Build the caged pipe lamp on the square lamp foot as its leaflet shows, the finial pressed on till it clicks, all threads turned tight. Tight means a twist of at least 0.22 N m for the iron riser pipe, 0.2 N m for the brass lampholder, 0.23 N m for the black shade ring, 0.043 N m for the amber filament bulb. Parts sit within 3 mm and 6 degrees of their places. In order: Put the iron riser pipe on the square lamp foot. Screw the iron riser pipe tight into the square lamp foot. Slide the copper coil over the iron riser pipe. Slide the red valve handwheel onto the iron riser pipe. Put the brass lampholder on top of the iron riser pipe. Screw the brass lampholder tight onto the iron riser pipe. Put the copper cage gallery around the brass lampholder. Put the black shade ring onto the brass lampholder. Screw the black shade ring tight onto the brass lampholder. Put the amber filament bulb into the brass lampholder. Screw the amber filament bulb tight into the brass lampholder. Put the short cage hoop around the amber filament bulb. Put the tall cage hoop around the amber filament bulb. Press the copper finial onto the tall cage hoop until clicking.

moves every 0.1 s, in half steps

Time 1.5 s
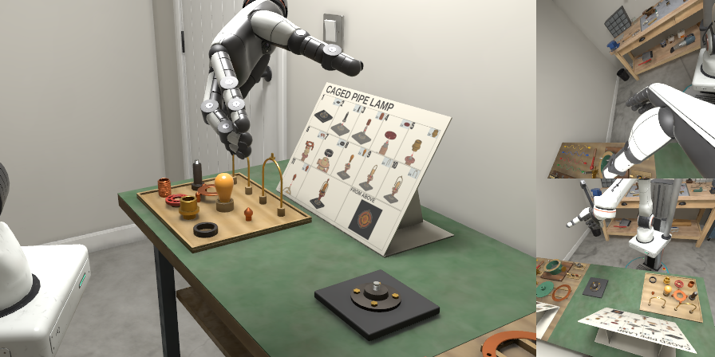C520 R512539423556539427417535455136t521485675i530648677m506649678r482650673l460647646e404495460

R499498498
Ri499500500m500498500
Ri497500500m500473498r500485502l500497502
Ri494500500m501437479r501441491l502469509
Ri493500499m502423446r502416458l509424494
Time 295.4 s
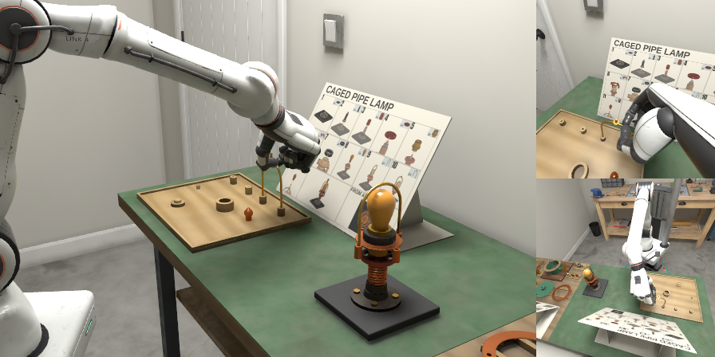C520 R508611561477588541587500549000t525555655i527575657m509561600r486557589l470556580e410522467

R499494498m500500495r500501496
R499488498m500500496r500501496l500501497
R498480497m500500496r500501496l500501497
R498476497m500500496r500501496l500501497
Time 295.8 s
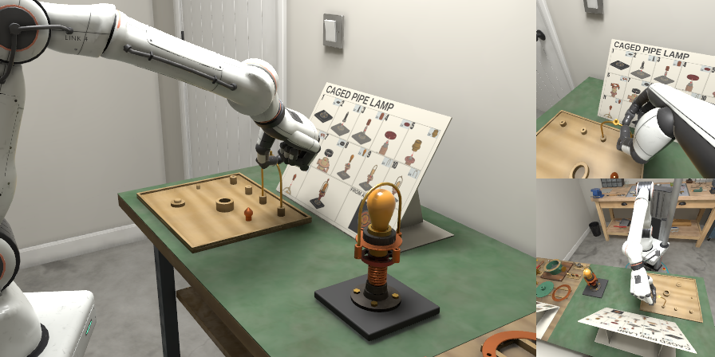C520 R508609561477588541587500549000t525555655i527575657m509562595r486557584l470558576e409522467

R499476498t501511494m500500496r500501496l500501497
R499476498
R499480498m500502498r499502498l500501498
hold
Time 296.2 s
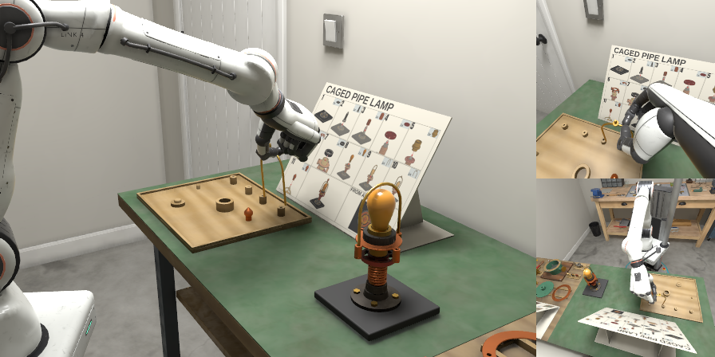C520 R508604561477588541587500549000t524556654i527575657m509562591r486559581l469559573e408521466

hold
Rm500501499r500502499
hold
R498494497
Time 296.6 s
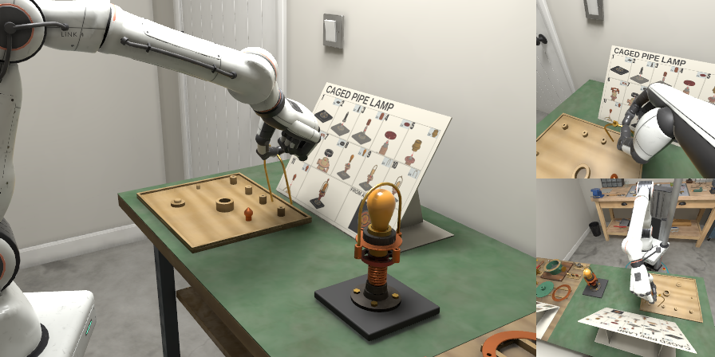C520 R508604561477588541587500549000t524556654i527574657m509564589r486561579l469559572e408521466

R498484497e500486500
R498468497e500470500
R499454498e500460500
R499446498e499458498
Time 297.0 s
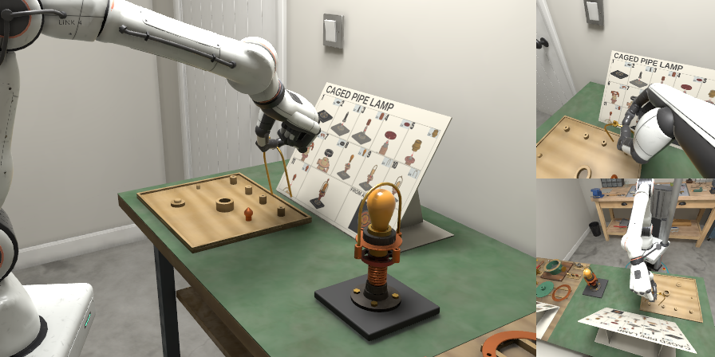C520 R508598561477588541587500549000t524556654i527574657m509564589r486561579l469559572e408516466

R499448498e499458498
R498454497e500458500
R498456497e500458500
R498458497e500460500
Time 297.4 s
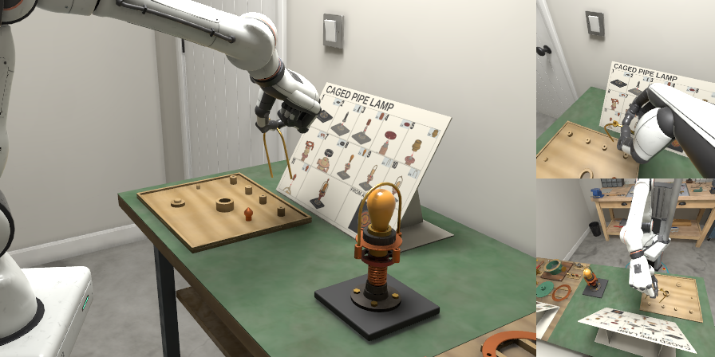C520 R508588561477588541587500549000t524556654i527574657m509564589r486561579l469559572e408507466

R499458498e501460502
R499458498e501460502
R498458497e500458500
R498456497e500458500
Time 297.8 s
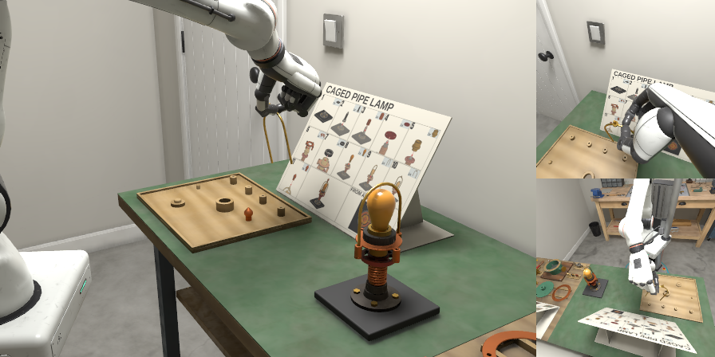C520 R508579561477588541587500549000t524556654i527574657m509564589r486561579l469559572e408498466

R498462497e501460502
R499476498e504466502
hold
hold
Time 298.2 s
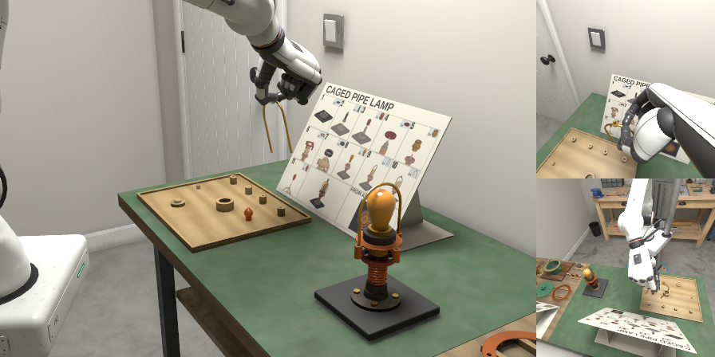C520 R508574561477588541587500549000t524556654i527574657m509564589r486561579l469559572e408491466

R498498497t503511495
hold
hold
R506482481
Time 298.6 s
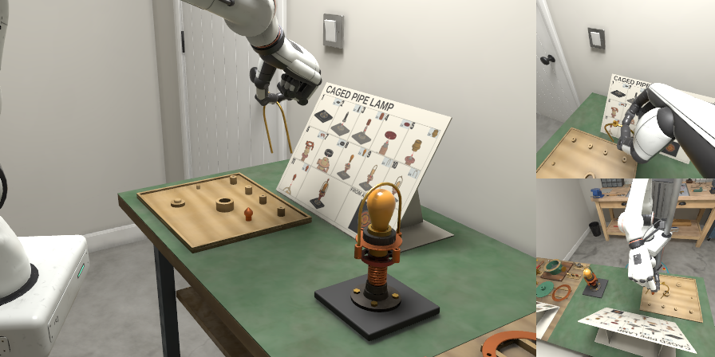C520 R508574561477588541587500549000t524556655i527575657m509564589r486561579l469559572e408491466

R514468461
R525460437
R534464416500498500500
R539470405
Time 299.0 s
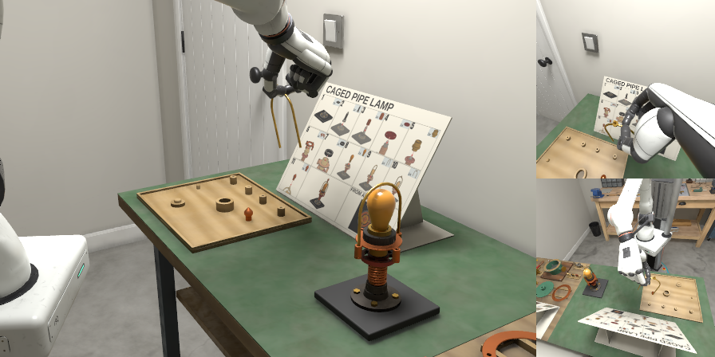C520 R512568551477588541587499549000t524556655i527575657m509564589r486561579l469559572e407491463

R541472404
R541472401497498499500
R541472401
R541474404
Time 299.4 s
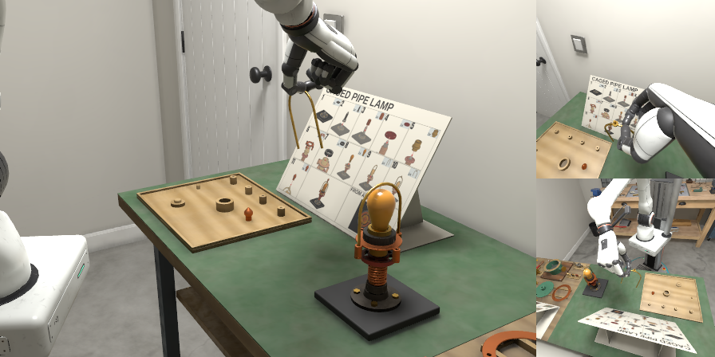C520 R522562527477589540586499550000t524556655i527575657m509564589r486561579l469559572e410491460

R541474401
R541474401
R541476401
R542476403500498500500
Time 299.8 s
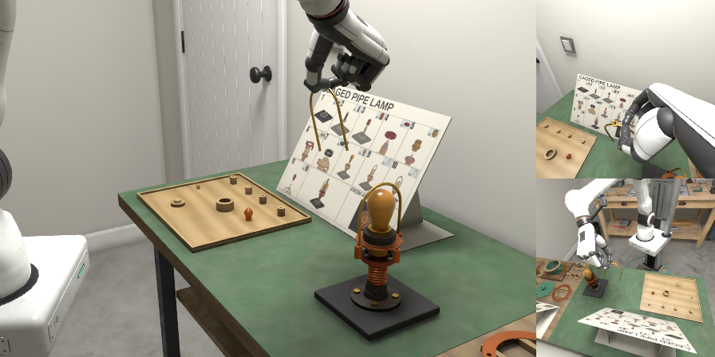C520 R531556506477589540586499550000t524556655i527575657m509564589r486561579l469559572e416493456

R541478404
R543478400
R542480398498498501500
R540482400
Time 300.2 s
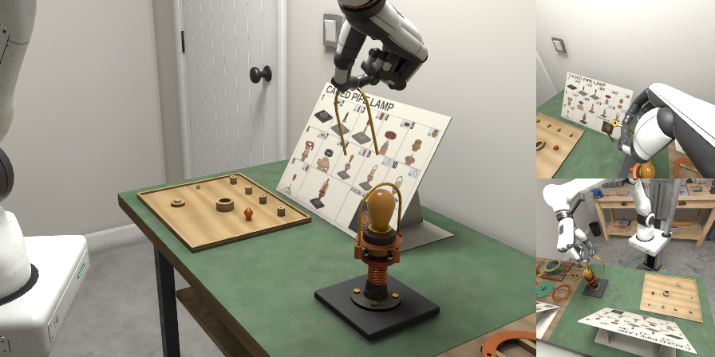C520 R541552484477589540586499551000t524556655i527575657m509564589r486561579l469559572e426497450

R540486402500498500500
R538492406
R534500416
R522508441501500502500
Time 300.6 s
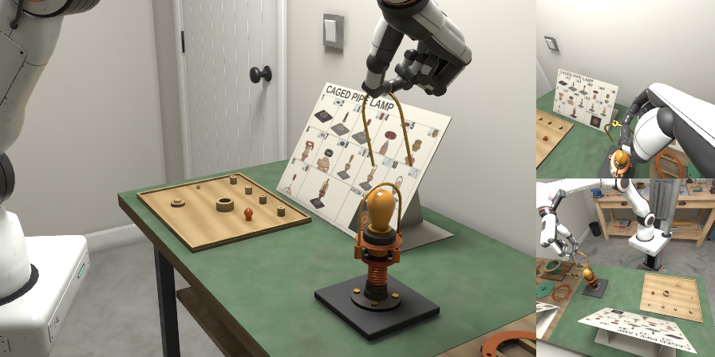C520 R549550464477589540585499552000t524557655i527575657m509564589r486561579l469559572e438505443

R510514469t504511494i501491495
R504510488
R501504497t504508496i501494497
Rt503506497i500495498
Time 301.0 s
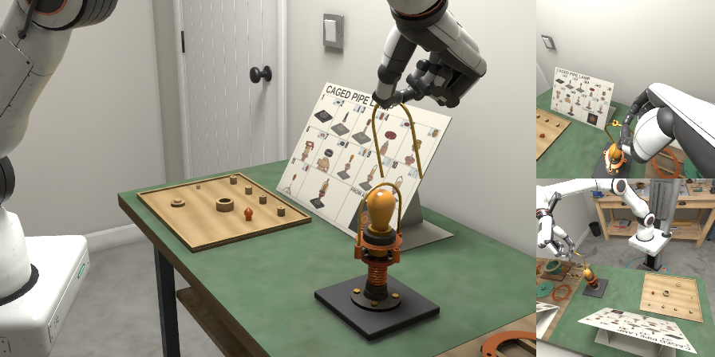C520 R551553460476588540585499552000t525556655i527575657m509564589r486561579l469559572e441507440

R497500499
hold
Ri501496497
hold
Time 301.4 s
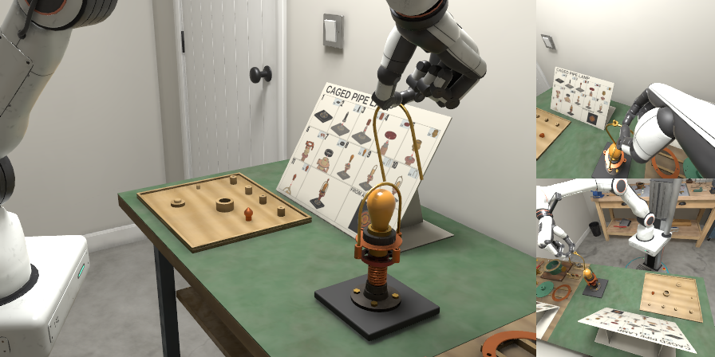C520 R551553459476588540585500552000t525556655i526575657m509564589r486561579l469559572e441507440

hold
Rt502505497i501496498
Rt501505497
R497498502
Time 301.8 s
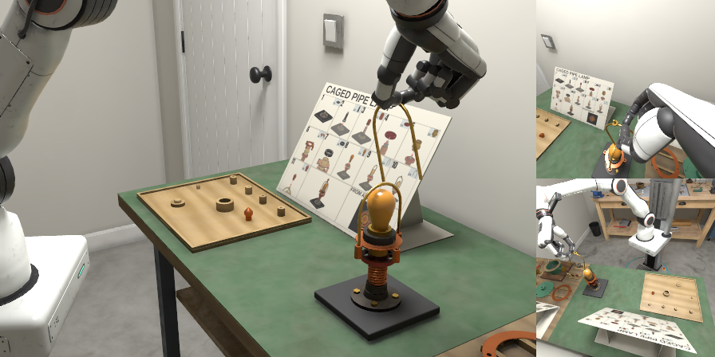C520 R551553459476588540585500552000t526556655i527575657m509564589r486561579l469559572e441507440

hold
hold
hold
R497498499504500502500
R497498499508500504500
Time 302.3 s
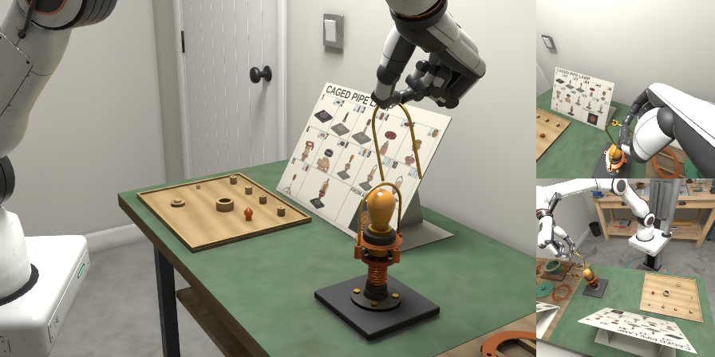C520 R551553460476588541585500552000t526556655i527575657m509564589r486561579l469559572e441508440

R498500497511500505500
R499500496512498506500
R499502496513498508500
R498502497514500510500
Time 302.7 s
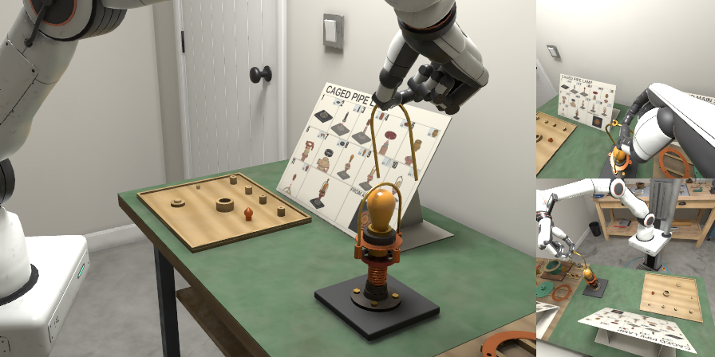C520 R551553460471583548585499553000t526556655i527575657m509564589r486561579l469559572e444511438

R498502497514500510500
R498502497513498508500
R498506497513498508500
R498504497514500510500
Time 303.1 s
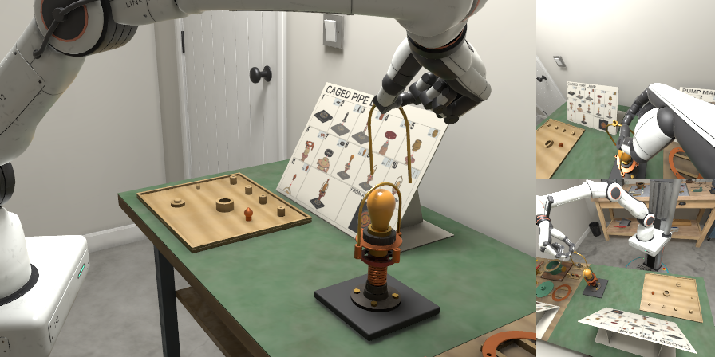C520 R550554459465576556585500553000t526556655i527575657m509564589r486561579l469559572e448515435

R498506497514500510500
R498512497513500508500
R497526499509500506500
R497536499
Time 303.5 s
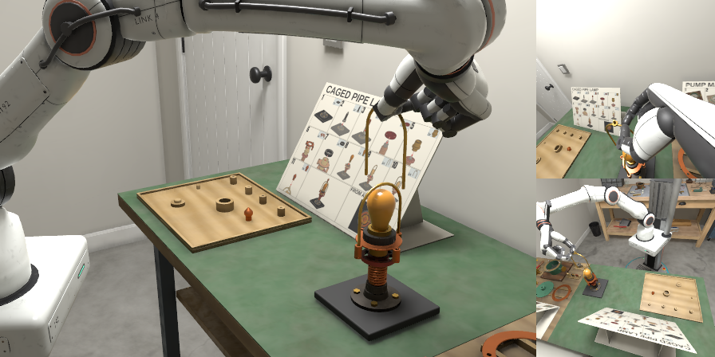C520 R550557459461568562585500553000t526556655i527575657m509564589r486561579l469559572e451518433

R498542501
R497544499
R497544499
R499544498t501506497i501495498
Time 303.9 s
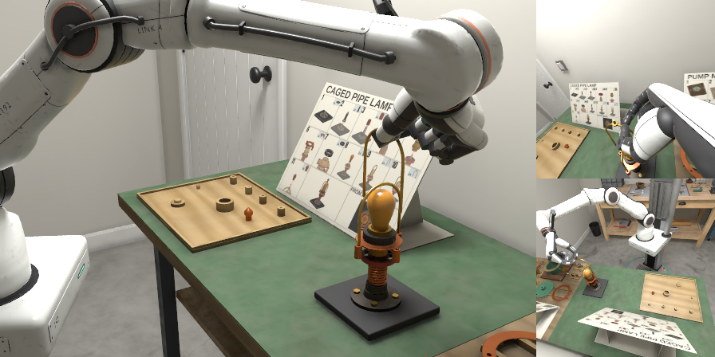C520 R550567459461568562585500553000t526556655i527575657m509564589r486561579l469559572e451519433

R498542501t500505497i500496498
R498540501
R498532501t501506497i501495498
R499524498t501505497i501496498
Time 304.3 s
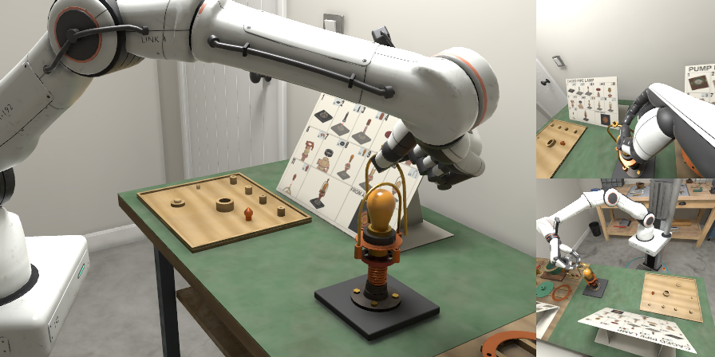C520 R550575459461568562585500553000t525556655i526575657m509564589r486561579l469559572e452520433

R497512499
hold
hold
hold
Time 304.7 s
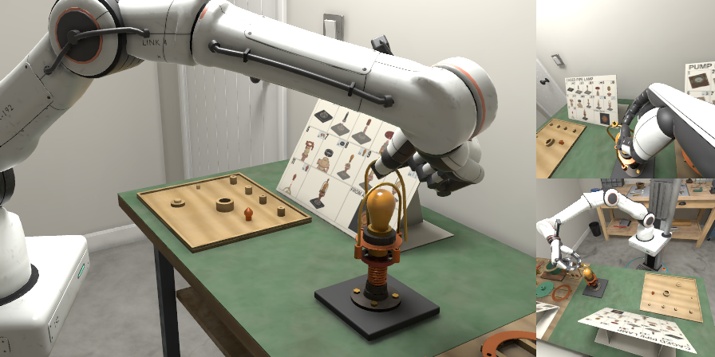C520 R550577459461568562585500553000t525556655i527575657m509564589r486561579l469559572e452521433

hold
R497502499505502504500
R499506498508504509500
R498508497510504510500
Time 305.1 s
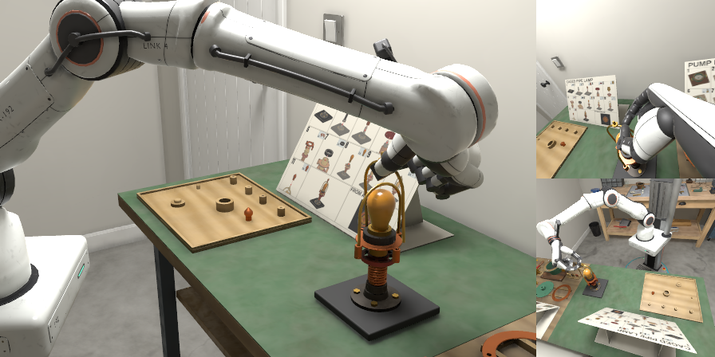C520 R550578459460565565585501552000t525556655i527575657m509564589r486561579l469559572e453522432

R499506498510504510500
R497508499507504507500
R497510499
R497506499
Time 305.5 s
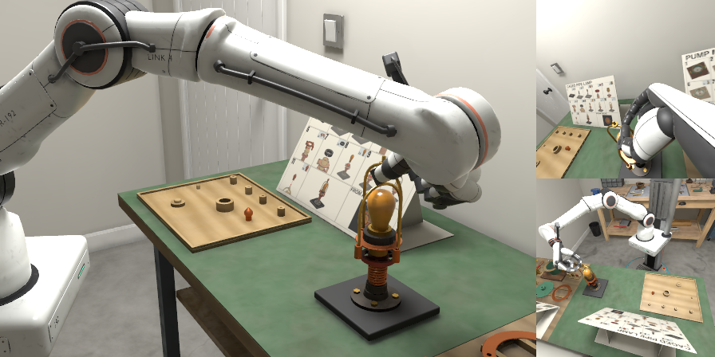C520 R550580459458559569587503550000t525556655i527575657m509564589r486561579l469559572e454524431

R498504501
R498504501
R498506501
R497508499
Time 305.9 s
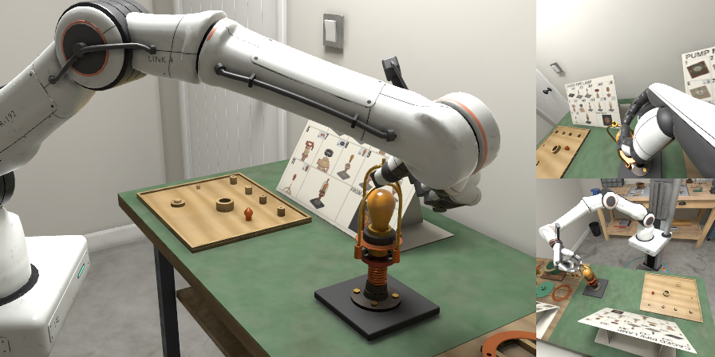C520 R550581459458559569587503550000t525556654i527575657m509564589r486561579l469559572e455524431

R497498499t501506497i501495497
hold
hold
hold
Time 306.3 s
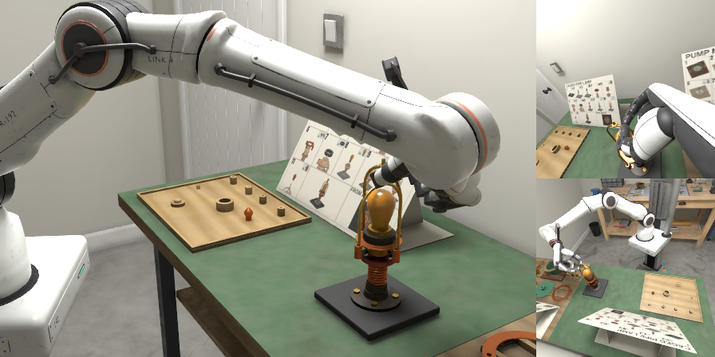C520 R550581459458559569587503550000t526556654i527575657m509564589r486561579l469559572e454524431

hold
R498496501
R498494501t500505497i500496498
R498492501
R496492501
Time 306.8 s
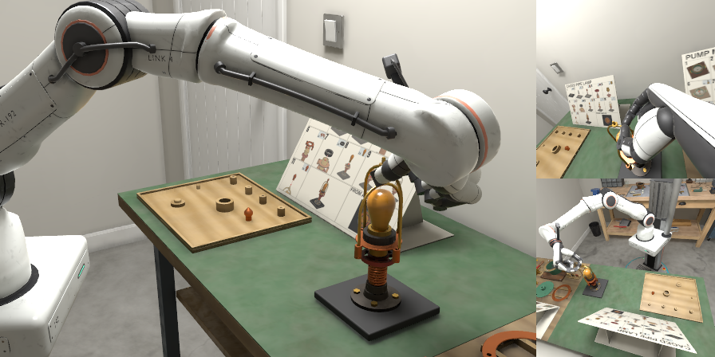C520 R550580459458559569587503550000t525556654i526575657m509564589r486561579l469559572e454524431

R496494501498500501500
R497500499
R498502501498500501500
R498504501
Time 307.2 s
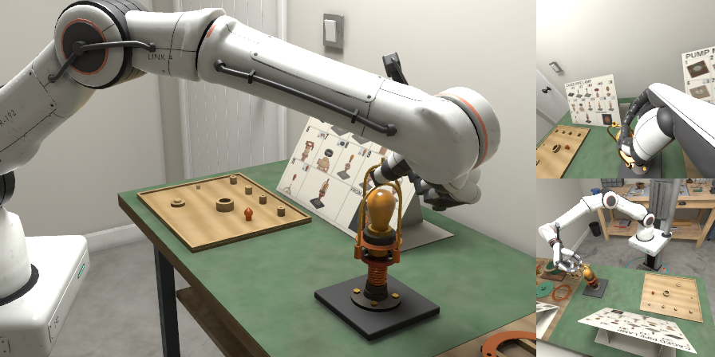C520 R550580459458559568587504550000t525556654i526575657m509564589r486561579l469559572e454523431

R497504499
R497504499
R497504499
R498506501
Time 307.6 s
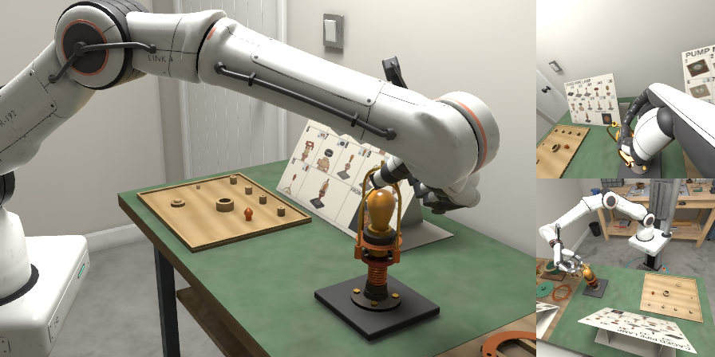C520 R550582459458559568587504550000t525556654i526575657m509564589r486561579l469559572e454524431

R498508501
R498508501
R497508499
R497508499
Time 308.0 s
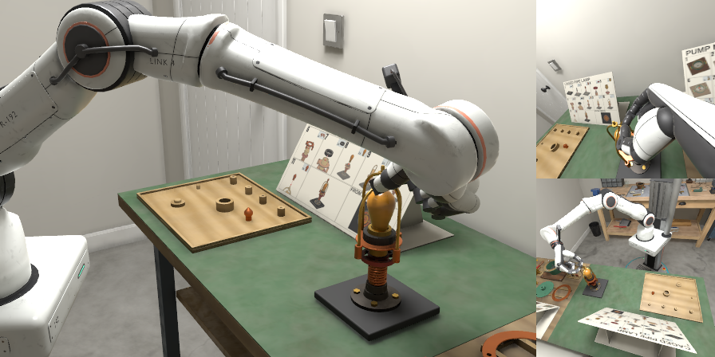C520 R550584459458559568587504550000t525556654i526575657m509564589r486561579l469559572e455524431

R497508499
R497506499
R497504499
R498504501
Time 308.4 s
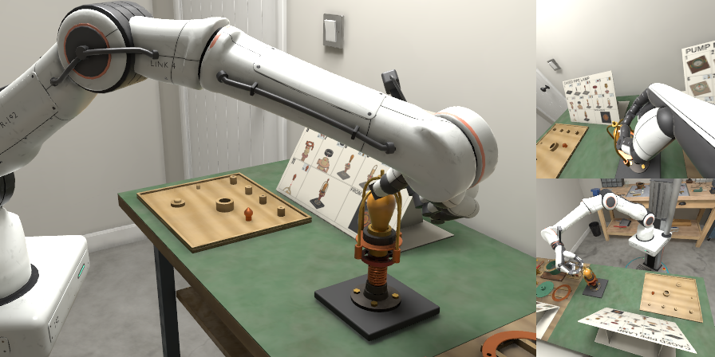C520 R550586459458559568587504550000t525556654i526575657m509564589r486561579l469559572e455525431

R498504501
R498504501
R498498501t500506497
Rt500507497i501495498
